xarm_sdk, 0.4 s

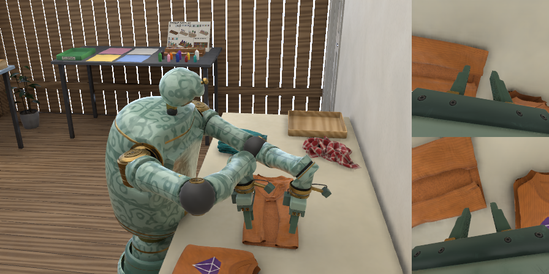R 432 -110 90, 13 2 -99, 17 -99 0, 40. L 569 -81 85, -11 -2 -99, 16 -99 0, 41. Base. Camera 746 -1277 919, -34 85 -40, 93 36 -3
right.set_servo_cartesian([431.5, -110.0, 90.1, -179.9, -7.8, 9.7])
right.set_gripper_position(309)
left.set_servo_cartesian([568.6, -81.1, 85.4, 179.9, 6.3, 9.4])
left.set_gripper_position(314)
base.move(0.0, 0.0, 0.0)

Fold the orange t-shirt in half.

right.set_servo_cartesian([431.9, -105.9, 56.2, -175.5, -8.0, 9.0])
left.set_servo_cartesian([567.9, -81.3, 52.9, 184.4, 6.5, 9.9])
base.move(0.1, 0.0, 0.0)
